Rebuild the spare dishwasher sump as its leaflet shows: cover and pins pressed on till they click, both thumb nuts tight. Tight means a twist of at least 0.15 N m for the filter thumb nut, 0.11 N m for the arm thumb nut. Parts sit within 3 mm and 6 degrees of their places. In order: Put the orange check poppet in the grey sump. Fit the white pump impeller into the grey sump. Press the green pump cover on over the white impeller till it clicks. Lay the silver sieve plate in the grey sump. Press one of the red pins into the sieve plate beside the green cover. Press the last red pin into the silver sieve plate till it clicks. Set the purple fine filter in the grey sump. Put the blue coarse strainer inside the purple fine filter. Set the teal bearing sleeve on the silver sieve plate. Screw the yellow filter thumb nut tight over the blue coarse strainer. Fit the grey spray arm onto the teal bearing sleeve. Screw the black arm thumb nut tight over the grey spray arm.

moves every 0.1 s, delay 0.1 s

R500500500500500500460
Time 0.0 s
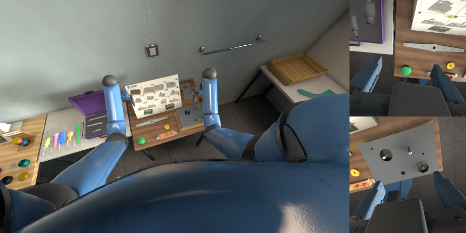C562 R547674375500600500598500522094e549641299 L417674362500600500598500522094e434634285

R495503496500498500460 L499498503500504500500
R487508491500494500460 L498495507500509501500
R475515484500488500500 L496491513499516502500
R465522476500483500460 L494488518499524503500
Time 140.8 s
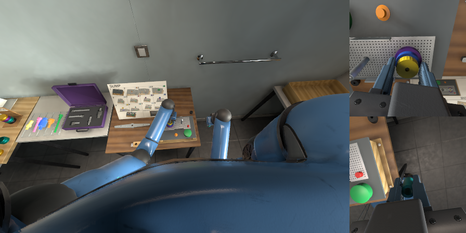C562 R560688334499597525600500506021e547650243 L491700342500600500401500513049e460643269

hold
L500500500500495500500
L500500500500475500500
L500501500500455500500
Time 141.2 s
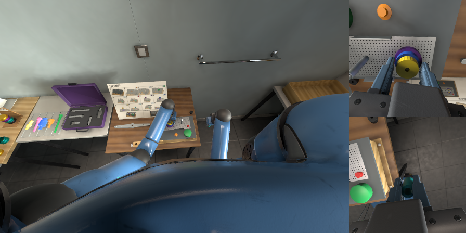C562 R560688334499597525600500506021e547650243 L491700342500600500400500504049e460643269

L500501500500448500500
L500500499500447500500
L500499499500447500500
L500499500500447500500
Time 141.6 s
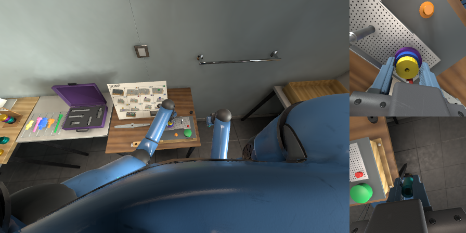C562 R560688334499597525600500506021e547650243 L491701342500600500427500432049e460643269

L500500500499446500500
L500500500499447500500
L500500500500447500500
L500499500500447500500
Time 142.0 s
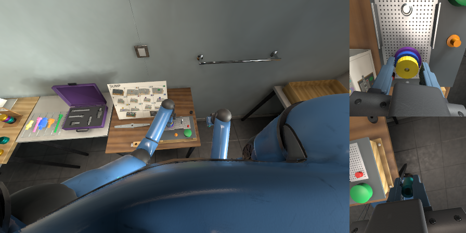C562 R560688334499597525600500506021e547650243 L491701342500600500500500400049e460643269

L500499500500447500500
L500500500500447500500
L500500500500447500500
L500500500500447500500
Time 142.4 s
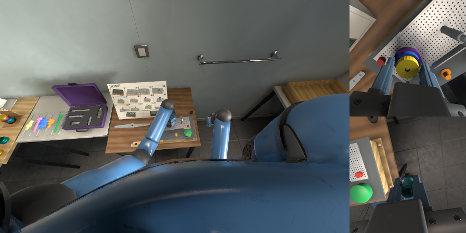C562 R560688334499597525600500506021e547650243 L491701342501600500573500431049e460643269

L500499500500447500500
L500499499499447500500
L500500499499447500500
L500500500500447500500
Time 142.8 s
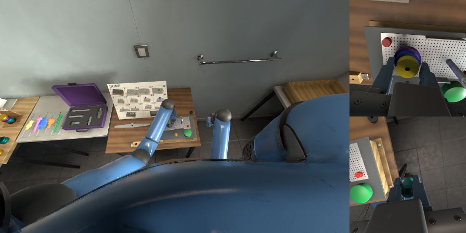C562 R560688334499597525600500506021e547650243 L491700342500600500600500506049e460643269

L500500500500447500500
L500499500500447500500
L500499500500447500500
L500500500500447500500
